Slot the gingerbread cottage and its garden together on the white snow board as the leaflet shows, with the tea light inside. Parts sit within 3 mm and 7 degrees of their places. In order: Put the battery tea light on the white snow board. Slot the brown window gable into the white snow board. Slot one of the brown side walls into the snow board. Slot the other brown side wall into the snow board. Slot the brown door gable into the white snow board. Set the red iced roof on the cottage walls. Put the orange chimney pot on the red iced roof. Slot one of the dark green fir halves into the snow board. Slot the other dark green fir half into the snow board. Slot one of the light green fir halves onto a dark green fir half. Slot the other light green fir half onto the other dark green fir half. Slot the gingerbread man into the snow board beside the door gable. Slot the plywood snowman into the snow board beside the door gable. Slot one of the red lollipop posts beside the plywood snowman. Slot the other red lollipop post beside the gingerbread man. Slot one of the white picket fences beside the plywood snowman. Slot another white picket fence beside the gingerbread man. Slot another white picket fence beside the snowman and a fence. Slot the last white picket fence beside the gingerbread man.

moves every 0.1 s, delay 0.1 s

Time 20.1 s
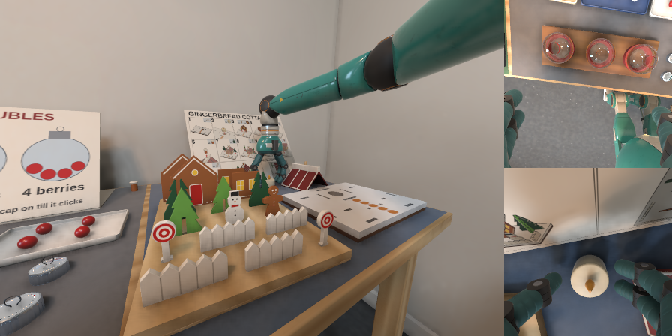C510 R514535390500600501593500537052t500465646i512534647m488534647e567465339 L396468236500600500583500556126t500575645i512426647m488426647e378443171 E466510

Rt500505500i500494500m500494500
Rt500506500i500494500m500494500
Rt500506500i500494500m500494500
Rt500506500i500494500m500494500
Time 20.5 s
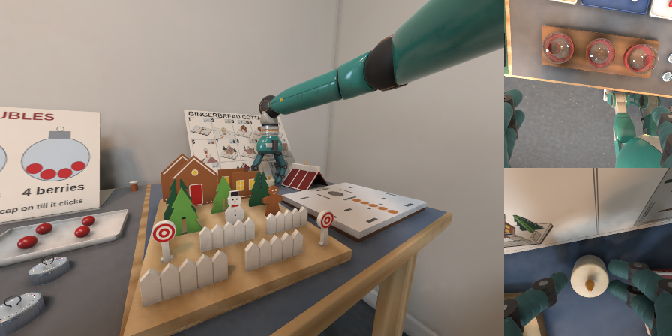C510 R514535390500600501593500537039t500471646i512528647m488528647e567465339 L396468236500600500583500556126t500575645i512426647m488426647e378443171 E466510

Rt500506500i500494500m500494500
Rt500506500i500494500m500494500
Rt500506498i500495498m500496498
Rt500517493i500487495m500487495
Rt500527488i500479492m500479492
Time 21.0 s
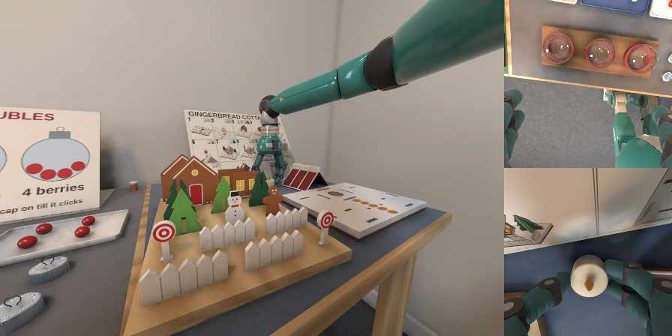C510 R514535390500600501593500537031t500476646i512524647m488523647e568465339 L396468236500600500583500556126t500575645i512426647m488426647e378443171 E466510

R501498500t500530485i500477491m500477491
R503493498500501500500t500529486i500476491
R507489495500504500500
R514489489500508500500t500528487m500477491
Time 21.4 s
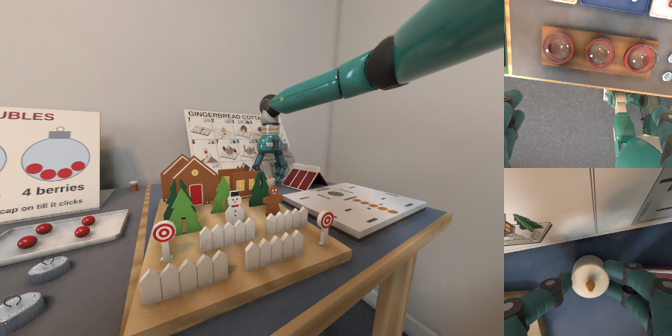C510 R515534390500600501593500536027t500478645i512523646m488522646e568465339 L396468236500600500583500556126t500575645i512426647m488426647e378443171 E466510

R520490485500511500500
R525492482500513500500
R526493480500514500500
R527494480499515500500
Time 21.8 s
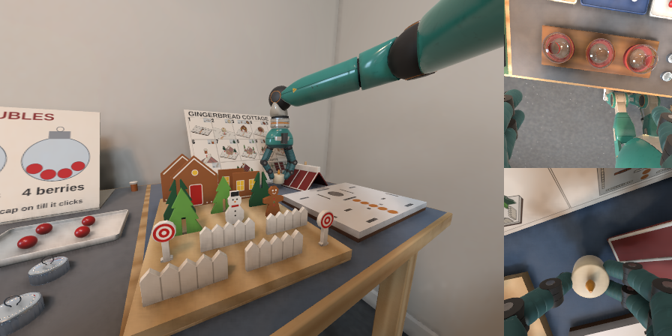C510 R523530384500600502598500522027t500478645i512523646m488522646e578461335 L396468236500600500583500556126t500575645i512426647m488426647e378443171 E466510

R527495480499515500500
R527496480500515500500
R527496480500515500500
R527496480499514500500
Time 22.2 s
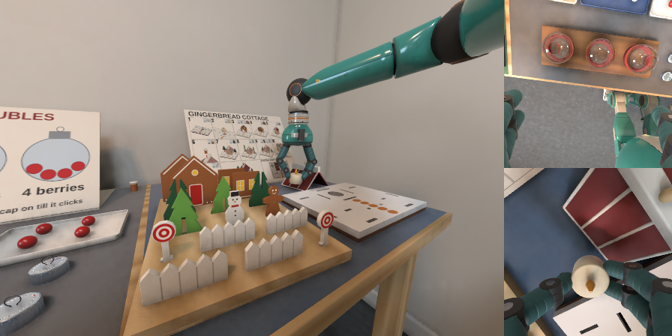C510 R534527375500600502600500499027t500478645i512523646m488522646e591456327 L396468236500600500583500556126t500575645i512426647m488426647e378443171 E466510

R527496480499514500500
R527496480500515500500
R526498480500514500500
R524499482499513500500
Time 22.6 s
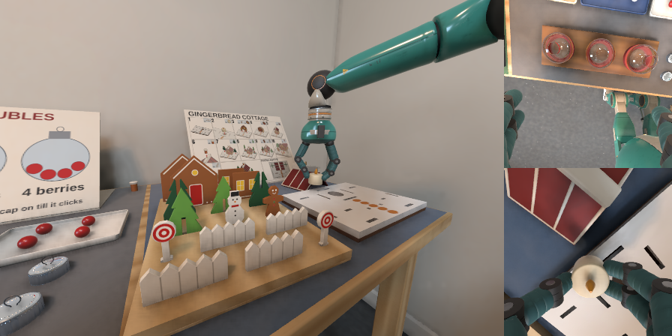C510 R546526366500600502597501477027t500478645i512523646m488522646e601451318 L396468236500600500583500556126t500575645i512426647m488426647e378443171 E466510

R520501485499511500500
R514503489500508500500
R509505494500504500500
R504508498
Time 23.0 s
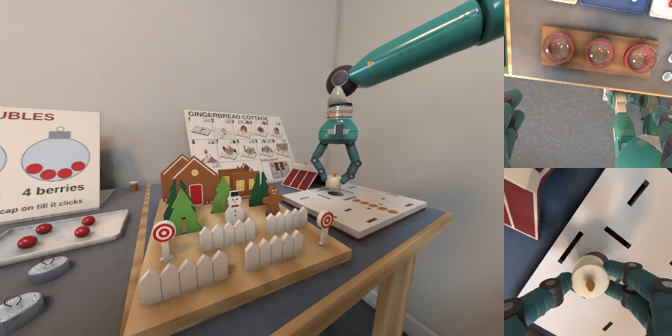C510 R555526360499600502592501462027t500478645i512523646m488522646e607448310 L396468236500600500583500556126t500575645i512426647m488426647e378443171 E466510

R501508500
hold
hold
hold
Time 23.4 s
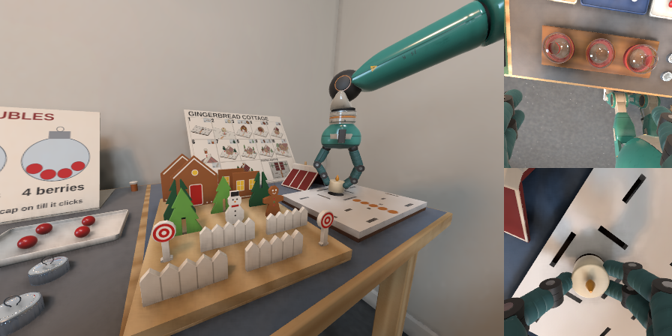C510 R556529359499600501592501461027t500478645i512523646m488522646e608448310 L396468236500600500583500556126t500575645i512426647m488426647e378443171 E466510

R499500500500501499500
R499502499
R499504499499500499500
R500506500
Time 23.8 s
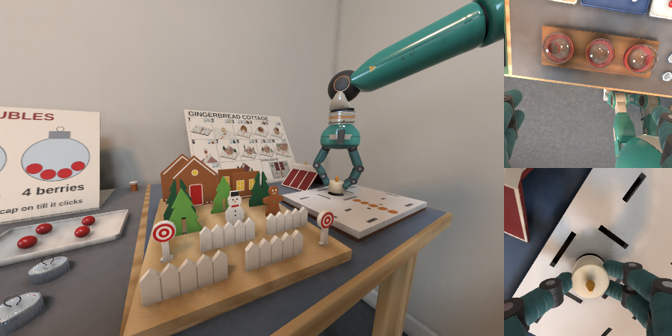C510 R556529359500600501592500460027t500478645i512523646m488522646e607448310 L396468236500600500583500556126t500575645i512426647m488426647e378443171 E466510

R500507500
R500507500
hold
R500501500
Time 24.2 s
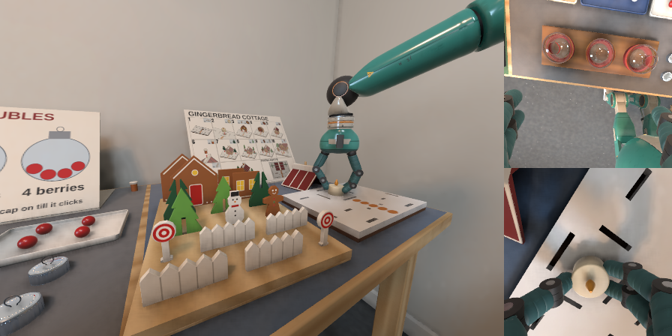C510 R555532359501600500592499460027t500478645i512523646m488522646e607448311 L396468236500600500583500556126t500575645i512426647m488426647e378443171 E466510

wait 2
R500503500
R500505500
R500505500
R500504500
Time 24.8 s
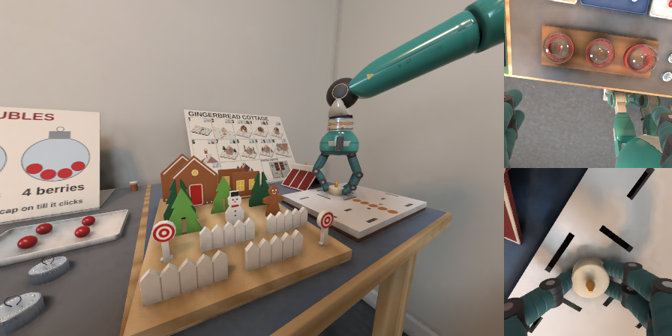C510 R555533359501600500592499460027t500478645i512523646m488522646e606449312 L396468236500600500583500556126t500575645i512426647m488426647e378443171 E466510

R500503500
hold
R500503500500500500500
hold
Rt500521491i500481493m500482494
Rt500507498i500493499m500494499
Rt500499500i500501500m500501500
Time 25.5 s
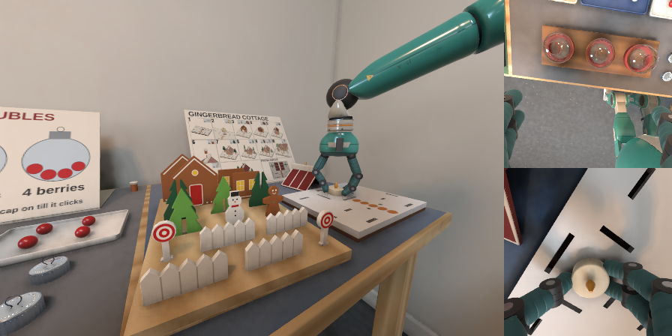C510 R555534359501600501592499460028t500478645i512523646m488522646e606449312 L396468236500600500583500556126t500575645i512426647m488426647e378443171 E466510

Rt500498500i500502500m500502500
Rt500497500i500504500m500503500
Rt500496500i500504500m500504500
Rt500486500i500513500m500513500
Rt500481500i500518500m500519500
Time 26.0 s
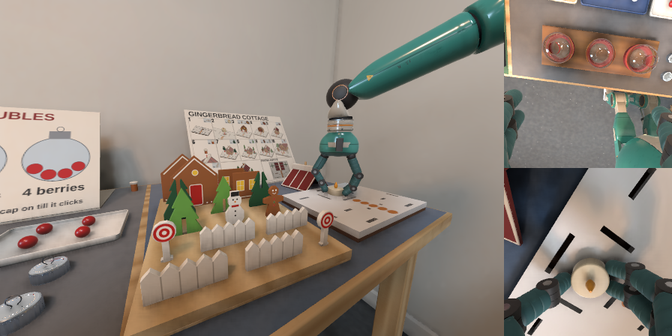C510 R555534359501600501592500460033t500475645i512526646m488525646e606449312 L396468236500600500583500556126t500575645i512426647m488426647e378443171 E466510

Rt500481500i500518500m500519500
Rt500486500i500514500m500515500
Rt500492500i500510500m500510500
R501497499t500499501i500502501m500502501
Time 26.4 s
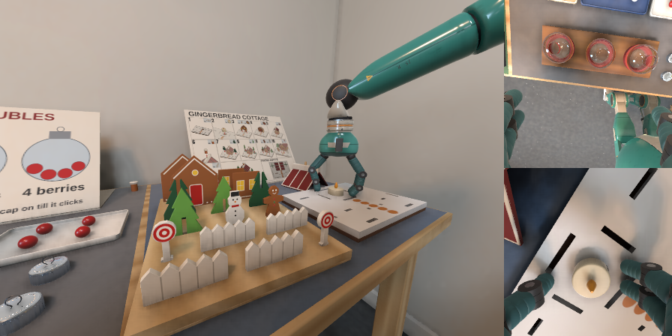C510 R555534359501600501592499460070t500455645i512542646m488542646e606449312 L396468236500600500583500556126t500575645i512426647m488426647e378443171 E466510

R501492499t500512500i500492500m500492500
R500489500t500526497i500480498m500480498
R500491500t500534492i500473495m500473495
R500495500t500495501i500502501m500502501
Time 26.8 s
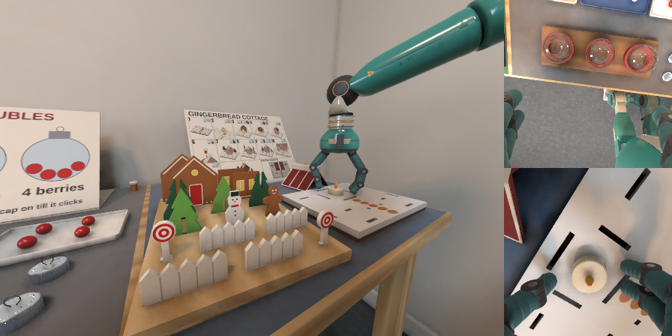C510 R555531359501600501592499460055t500464645i512537646m488537646e607448311 L396468236500600500583500556126t500575645i512426647m488426647e378443171 E466510

Rt500484503
hold
hold
hold
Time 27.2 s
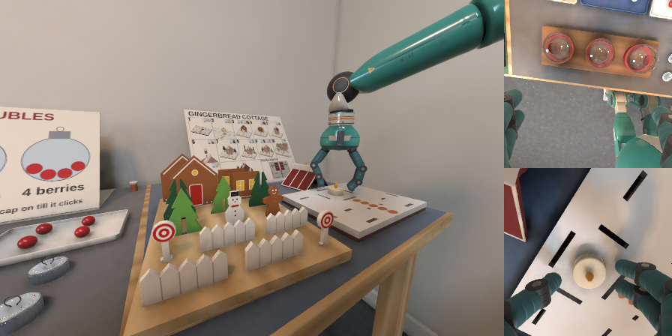C510 R555530359501600501592499460057t500462645i512537647m488537647e607448311 L396468236500600500583500556126t500575645i512426647m488426647e378443171 E466510

R499494500t500505500i500494500m500494500
R496487500t500512500i500488500m500488500
R490480499500502500500t500512500i500488500m500488500
R481477499500505500500t500512500i500487500m500487500
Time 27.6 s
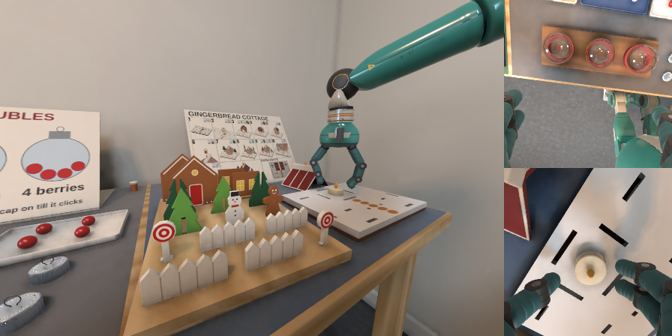C510 R555527359501600501592499460051t500465645i512533647m488533647e607448310 L396468236500600500583500556126t500575645i512426647m488426647e378443171 E466510

R469477498500507499500t500512500i500487500m500487500
R459479498499509499500t500504499i500496499m500496499
R452482497499510499500t500513496i500489497m500489497
R449486497499511500500t500502499i500498499m500498499
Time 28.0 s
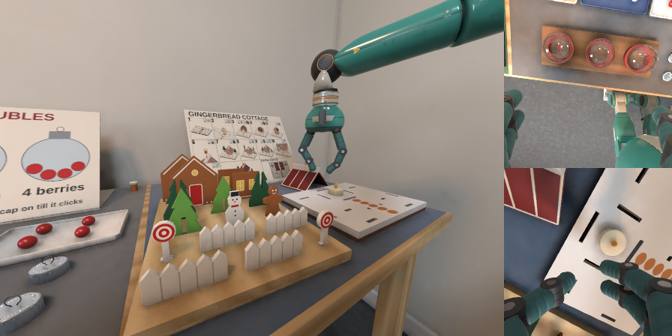C510 R542517358502600500587499451023t500479645i512520647m488520647e602450316 L396468236500600500583500556126t500575645i512426647m488426647e378443171 E466510

R448488496500511500500t500511496i500490497m500490497
R447489496500512499500t500498502i500501501m500501501e462509528
R447491496499512499500t500504499i500496499m500496499e458507526
R447491497499511500500t500496503i500504502m500504502e456507523
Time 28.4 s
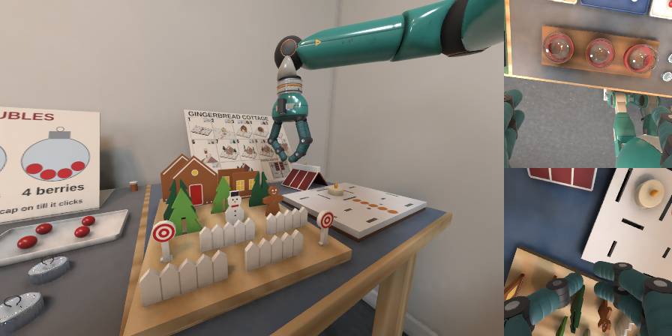C510 R520512357502600499578498437009t500487643i512513645m488513645e588455329 L396468236500600500583500556126t500575645i512426647m488426647e378443171 E466510

R447491497499511500500t500497502e453506520
R448490497500512500500e452502516
R448490496500512500500
R448491496500511500500
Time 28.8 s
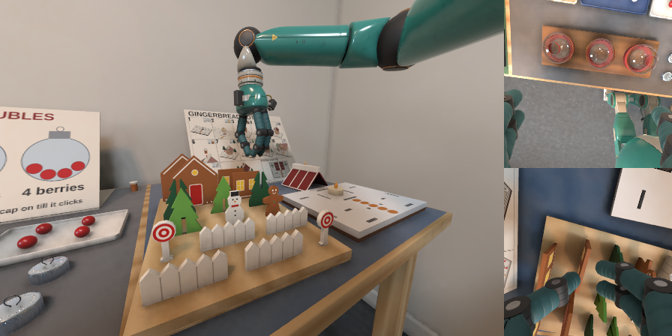C510 R497507355502600498565497424016t500483645i512516646m488516646e567457338 L396468236500600500583500556126t500575645i512426647m488426647e378443171 E466510

R448492497499511499500
R448492497499511499500
R452494496500511500500
R459497496500509501500
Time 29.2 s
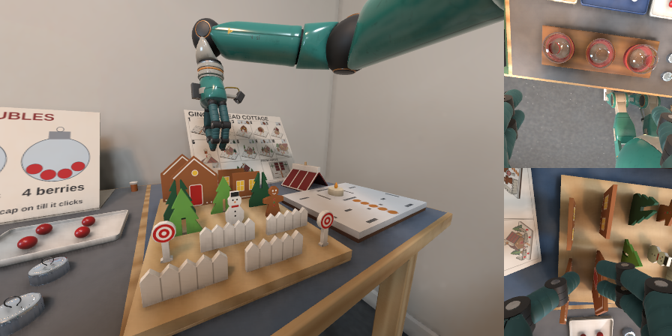C510 R474504354503600496551495414016t500483645i512516647m488517646e544457340 L396468236500600500583500556126t500575645i512426647m488426647e378443171 E466510

R468500498500507501500
R476503499500505500500
R484505499500503500500
R491506499500502500500
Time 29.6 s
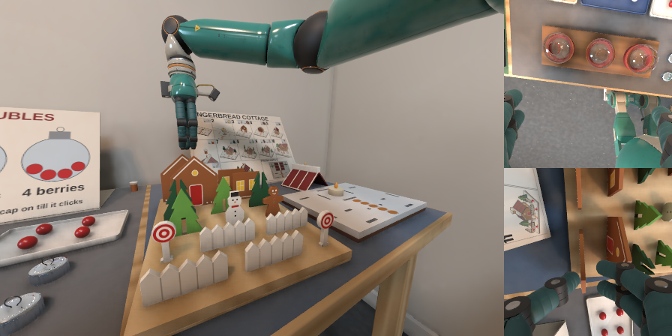C510 R459503353502600495541495409016t500483645i512516647m488517647e530457339 L396468236500600500583500556126t500575645i512426647m488426647e378443171 E466510

R497505500
hold
hold
hold
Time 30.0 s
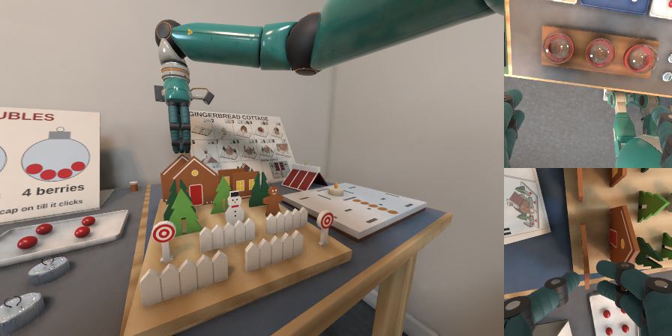C510 R457505353502600495540495408016t500483645i512516647m488517646e527458338 L396468236500600500583500556126t500575645i512426647m488426647e378443171 E466510

R500506500
R500513500
R500518500
R500519500
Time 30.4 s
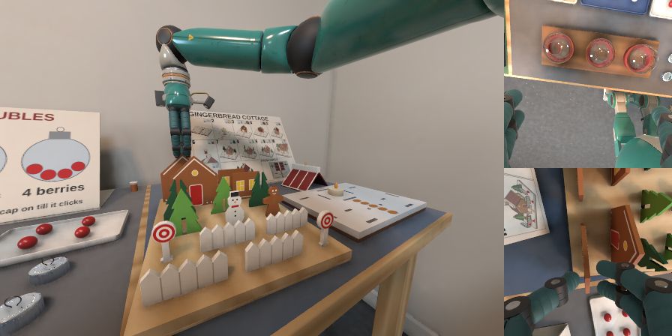C510 R457509353502600495540495408016t500483645i512516647m488517647e528460338 L396468236500600500583500556126t500575645i512426647m488426647e378443171 E466510

R500517500
R500513500
R500506500
hold
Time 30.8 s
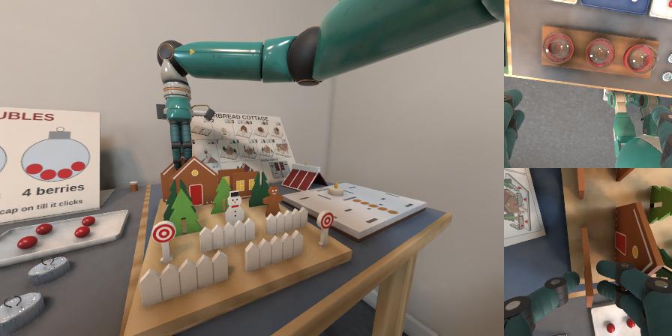C510 R457515353502600495540495408016t500483645i512516647m488517647e528463339 L396468236500600500583500556126t500575645i512426647m488426647e378443171 E466510

R500500500
hold
Rt500504500i500496500m500496500
Rt500505500i500495500m500495500
Rt500505500i500495500m500495500
Rt500505500i500495500m500495500
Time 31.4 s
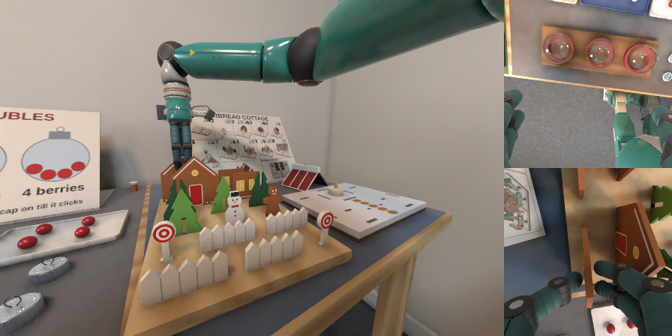C510 R457515353502600495540495408009t500487646i512513647m488513647e528463339 L396468236500600500583500556126t500575645i512426647m488426647e378443171 E466510

Rt500505500i500495500m500495500
Rt500505500i500495500m500495500
Rt500501499i500499499m500499499
Rt500511494i500491496m500491496
